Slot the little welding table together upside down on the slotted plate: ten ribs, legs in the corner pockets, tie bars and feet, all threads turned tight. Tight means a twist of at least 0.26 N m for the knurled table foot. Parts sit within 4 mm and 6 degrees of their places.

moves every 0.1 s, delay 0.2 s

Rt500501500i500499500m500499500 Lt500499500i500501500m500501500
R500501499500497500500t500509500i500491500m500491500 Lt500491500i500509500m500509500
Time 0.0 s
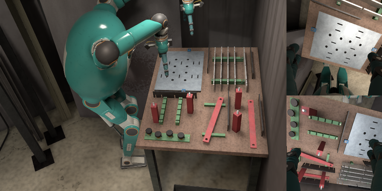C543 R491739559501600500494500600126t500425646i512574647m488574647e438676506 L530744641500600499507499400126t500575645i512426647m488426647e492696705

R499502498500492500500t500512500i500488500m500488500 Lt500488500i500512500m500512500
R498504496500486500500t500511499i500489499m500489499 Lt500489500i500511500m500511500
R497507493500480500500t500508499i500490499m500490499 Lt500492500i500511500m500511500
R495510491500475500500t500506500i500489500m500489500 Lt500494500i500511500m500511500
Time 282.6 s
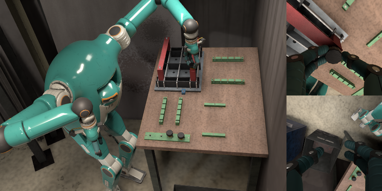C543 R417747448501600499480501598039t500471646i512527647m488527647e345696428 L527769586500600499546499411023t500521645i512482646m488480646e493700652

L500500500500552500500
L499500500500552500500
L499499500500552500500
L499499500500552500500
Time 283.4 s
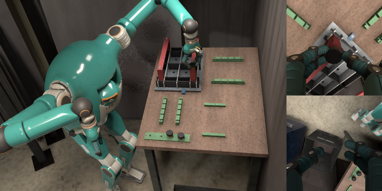C543 R417747448501600499480501598039t500471646i512527647m488527647e345696428 L527769586501600499408500461023t500521645i512482646m488480646e493700652

L500499501501552500500
L500500501500549501500t500475489i500519492m500520492
L500500501500538501500t500477490i500518493m500519493
L500499501500525500500t500474488i500521491m500521491
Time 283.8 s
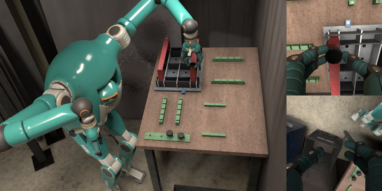C543 R417747448501600499480501598039t500471646i512527647m488527647e345696428 L527769586501600499404501528023t500521645i512482646m488480646e492699652

L500499500500519500500t500476489i500519492m500520492
L500499500501518500500t500473487i500522491m500522491
L500499500501518500500t500470485i500524489m500525490
L500499500500517500500t500468484i500526488m500526489
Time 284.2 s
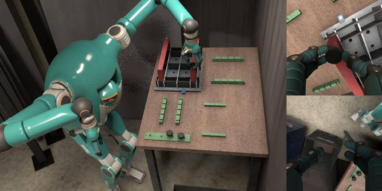C543 R417747448501600499480501598039t500471646i512527647m488527647e345696428 L527769586501600499428501569023t500521645i512482646m488480646e492700653

L500499500500510500500
hold
hold
Lt500483493i500513495m500514495
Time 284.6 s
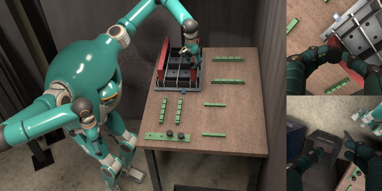C543 R417747448501600499480501598039t500471646i512527647m488527647e345696428 L527769586501600499442501581023t500521645i512482646m488480646e493700653

Lt500499500i500501500m500501500
Lt500501500i500499500m500499500
Lt500502500i500498500m500497500
Lt500503500i500497500m500497500
Li500497500m500497500
hold
Li500496500m500498500
Lt500501500
hold
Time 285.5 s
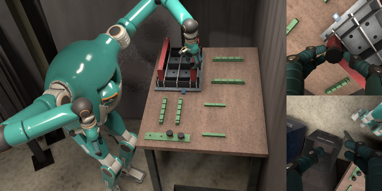C543 R417747448501600499480501598039t500471646i512527647m488527647e345696428 L527769586501600499442501582032t500526645i512477647m488476647e493700652

L499500500500488500500t500501500m500499500
L499500500499466500500
L500500500499451500500
L500500500500446500500
L500500500500445500500e500498499
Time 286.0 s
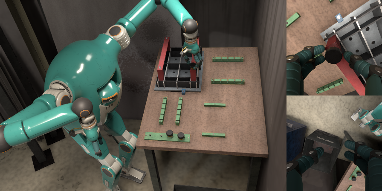C543 R417747448501600499480501598039t500471646i512527647m488527647e345696428 L527769586501600499431501573036t500527645i512474647m488474647e492700653

L500500500499445500500
L500500499499445500500
L500500500500445500500
L500500500500457500500
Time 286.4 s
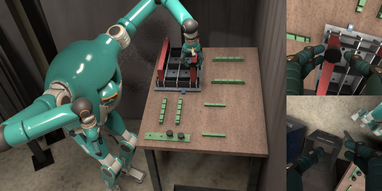C543 R417747448501600499480501598039t500471646i512527647m488527647e345696428 L527769586501600499400501490036t500527645i512474647m488474647e492699652

L500500500500479500500
hold
hold
Lt500495500i500505500m500505500
